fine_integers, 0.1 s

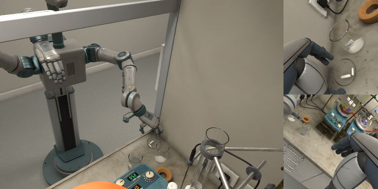R 488 -141 1287, 0 0 -100, 98 18 0, 93, tips 15 -10 122, 21 103 119, 4 105 123, -13 105 119, -28 101 98. L 732 208 973, -5 14 -99, -81 -59 -5, 63, tips 15 -8 122, 24 -88 123, 6 -85 123, -9 -31 79, -18 -33 70. Camera 1311 -324 1784, -64 50 -59, 56 82 8
48821,-14085,128750,20089,24148,2,9310,1482,-971,12204,2128,10338,11907,393,10506,12291,-1256,10535,11947,-2838,10149,9843,73171,20837,97327,-27064,13693,1582,6330,1509,-817,12231,2354,-8805,12302,616,-8488,12329,-885,-3130,7867,-1837,-3254,7037

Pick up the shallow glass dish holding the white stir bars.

48841,-14079,128731,20091,24151,-5,9310,1481,-970,12204,2128,10337,11907,393,10506,12291,-1256,10535,11947,-2838,10148,9843,73973,21604,96075,-27993,12597,1357,7406,1499,-279,12158,2352,-9224,12193,612,-9185,12302,-890,-3115,7821,-1806,-3282,7100
